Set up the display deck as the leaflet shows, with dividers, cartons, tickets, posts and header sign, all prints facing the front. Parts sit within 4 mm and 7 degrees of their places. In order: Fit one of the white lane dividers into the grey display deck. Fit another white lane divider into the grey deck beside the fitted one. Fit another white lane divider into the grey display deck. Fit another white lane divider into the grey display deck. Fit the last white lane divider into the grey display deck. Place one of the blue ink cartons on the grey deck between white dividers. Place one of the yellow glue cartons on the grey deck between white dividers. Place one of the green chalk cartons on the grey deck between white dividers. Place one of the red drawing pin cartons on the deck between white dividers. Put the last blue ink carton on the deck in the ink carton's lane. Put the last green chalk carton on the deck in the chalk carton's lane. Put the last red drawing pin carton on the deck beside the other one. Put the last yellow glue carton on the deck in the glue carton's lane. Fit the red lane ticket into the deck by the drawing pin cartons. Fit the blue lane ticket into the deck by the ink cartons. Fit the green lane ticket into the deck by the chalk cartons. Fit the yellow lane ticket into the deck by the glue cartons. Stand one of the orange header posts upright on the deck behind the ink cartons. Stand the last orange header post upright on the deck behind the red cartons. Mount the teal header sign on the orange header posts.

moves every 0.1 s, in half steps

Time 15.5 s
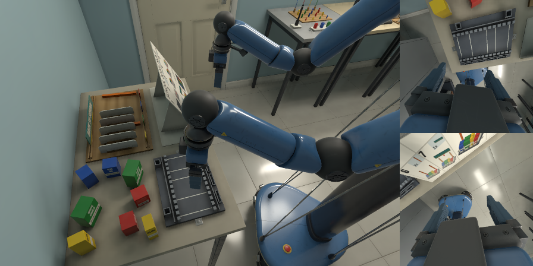C549 R526638443500600500509500600094e600605426 L507633327500600500509500600094e582599316

hold
R506492512502502504500 L516506498500500502500
R514482532504506510500 L538516492502500506500
R528470556506512518500 L568526488502498510500
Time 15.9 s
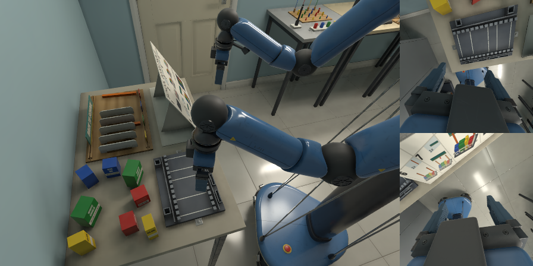C549 R528636448495600502513499599094e602606427 L512635326497600501509499600094e586603316

R538456578510516524500 L592532484502498514500
R544448588512518526500 L608532482502498512500
R546444590512518526500 L614530480502500508500
R546444590512518524500 L614528480502500506500
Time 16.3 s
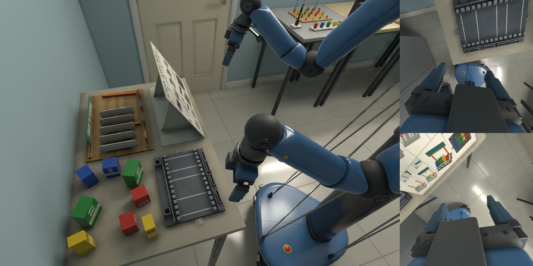C549 R538624468476596512527495596094e612610431 L536642322488599502508499600094e612615312

R544444588512518522500 L614526480
R542448580510518518500 L614522480
R538452572508516514500 L616518480498502496500
R532462558508512510500 L618516480
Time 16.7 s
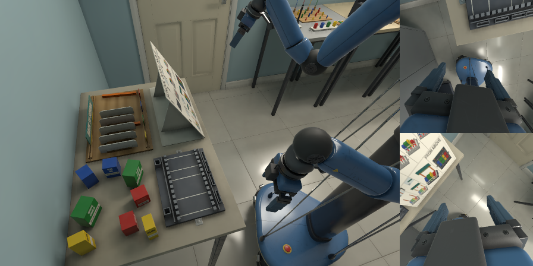C549 R547613485465591522540493591094e617611436 L562647318488599502509499600094e639618308

R524472542506508506500 L618516480498502494500
R514484524 L618516480
R504494508502502500500 L618514480498500494500
L620514478498500492500
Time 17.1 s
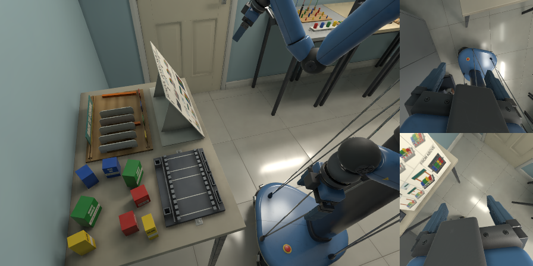C549 R549610490464590525542491590094e617610438 L589650313492600501509500600094e667613305

R500500498500500500500 L618516478498500490500
R500500500 L612516480500500492500
L602512484500500492500
L582510488498500492500
